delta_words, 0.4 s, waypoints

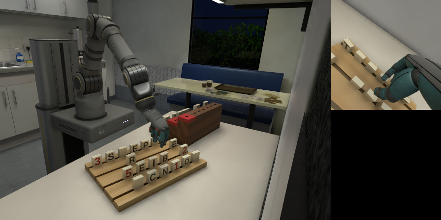R -10 312 600, -3 98 18, 67 16 -72, 10, tips 13 23 104, 13 56 105, 5 36 62. Base. Camera 1274, 1 32 95, 100 -4 0

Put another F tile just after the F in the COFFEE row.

R left 53 down 36 near 107 tipnear 4 cw 4 tipright 9 open 1t500501500i500500500m500500500 B500500500
